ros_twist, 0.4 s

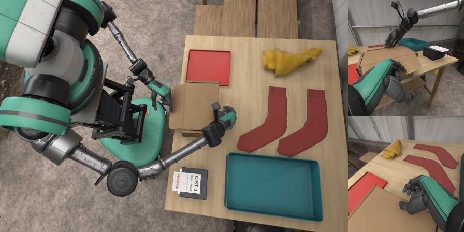R 583 -5 105, -30 61 -73, 95 23 -21, 27, tips 16 26 124, 21 68 125, 4 68 125, -12 69 122, -28 71 109. L 321 -11 64, 11 -65 -75, -96 13 -26, 44, tips 16 -7 124, 16 -87 126, 6 -44 74, -9 -40 66, -21 -40 59. Base. Camera 502 -318 996, -13 28 -95, 99 12 -10

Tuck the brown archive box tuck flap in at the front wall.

right_twist: {linear: {x: 0.002, y: 0.000, z: -0.008}, angular: {x: 0.00, y: 0.00, z: 0.00}}
right_gripper: {position: 0.028}
right_thumb: {thumb_x: 0.000, thumb_y: 0.000, thumb_z: 0.000}
right_index: {index_x: 0.000, index_y: 0.000, index_z: 0.000}
right_middle: {middle_x: 0.000, middle_y: 0.000, middle_z: 0.000}
right_ring: {ring_x: 0.000, ring_y: 0.000, ring_z: 0.000}
right_little: {little_x: 0.000, little_y: 0.000, little_z: 0.000}
left_twist: {linear: {x: 0.000, y: -0.004, z: -0.053}, angular: {x: -0.04, y: -0.06, z: 0.09}}
left_gripper: {position: 0.043}
left_thumb: {thumb_x: 0.000, thumb_y: 0.000, thumb_z: 0.000}
left_index: {index_x: -0.002, index_y: 0.002, index_z: 0.000}
left_middle: {middle_x: 0.000, middle_y: 0.000, middle_z: 0.000}
left_ring: {ring_x: 0.000, ring_y: 0.000, ring_z: 0.000}
left_little: {little_x: 0.000, little_y: 0.000, little_z: 0.000}
cmd_vel: {linear: {x: 0.000, y: 0.000}, angular: {z: 0.000}}
